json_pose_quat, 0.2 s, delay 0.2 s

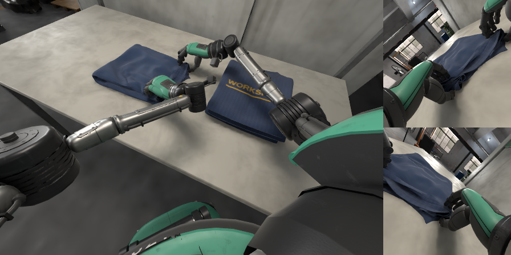R 686 -287 25, 32 27 -91, 69 59 42, 36, tips 15 21 124, 21 72 126, 4 73 125, -13 73 122, -28 75 109. L 550 -130 25, 38 15 -91, -85 -33 -41, 36, tips 15 -21 124, 21 -73 126, 4 -72 126, -12 -73 122, -28 -78 110. Base. Head -25 48. Camera 140 -33 442, 47 -28 -83, -42 -91 7
{"right": {"position": [0.686, -0.287, 0.025], "rotation": [0.090, 0.412, 0.886, 0.194], "gripper": 0.036, "thumb": [0.015, 0.021, 0.124], "index": [0.021, 0.072, 0.126], "middle": [0.004, 0.073, 0.125], "ring": [-0.013, 0.073, 0.122], "little": [-0.028, 0.075, 0.109]}, "left": {"position": [0.550, -0.130, 0.025], "rotation": [0.174, -0.807, 0.553, -0.117], "gripper": 0.036, "thumb": [0.015, -0.021, 0.124], "index": [0.021, -0.073, 0.126], "middle": [0.004, -0.072, 0.126], "ring": [-0.012, -0.073, 0.122], "little": [-0.028, -0.078, 0.110]}, "base": [0.000, 0.000, 0.000], "head": [-0.438, 0.836]}

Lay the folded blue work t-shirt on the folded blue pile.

{"right": {"position": [0.692, -0.282, 0.018], "rotation": [0.090, 0.411, 0.886, 0.195], "gripper": 0.022, "thumb": [0.015, 0.026, 0.124], "index": [0.021, 0.063, 0.126], "middle": [0.004, 0.065, 0.125], "ring": [-0.013, 0.065, 0.122], "little": [-0.028, 0.066, 0.109]}, "left": {"position": [0.557, -0.127, 0.018], "rotation": [0.176, -0.807, 0.552, -0.117], "gripper": 0.023, "thumb": [0.015, -0.026, 0.125], "index": [0.021, -0.063, 0.126], "middle": [0.004, -0.062, 0.126], "ring": [-0.012, -0.063, 0.122], "little": [-0.028, -0.073, 0.110]}}
